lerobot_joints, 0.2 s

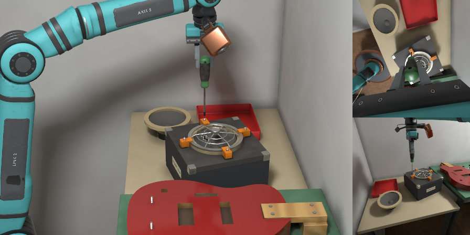R joints 15 5 77 0 97 109, 681 -169 1116, 0 0 -100, 82 -57 0, 31. Base. Camera -357 -1456 1814, 52 72 -47, 81 -59 -2
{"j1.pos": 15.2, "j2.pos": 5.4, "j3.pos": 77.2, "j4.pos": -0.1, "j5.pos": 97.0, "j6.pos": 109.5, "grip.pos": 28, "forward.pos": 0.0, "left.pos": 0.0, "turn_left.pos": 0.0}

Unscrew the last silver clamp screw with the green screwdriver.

{"j1.pos": 15.2, "j2.pos": 5.4, "j3.pos": 77.2, "j4.pos": -0.1, "j5.pos": 97.0, "j6.pos": 109.8, "grip.pos": 0, "forward.pos": 0.1, "left.pos": 0.1, "turn_left.pos": 0.0}
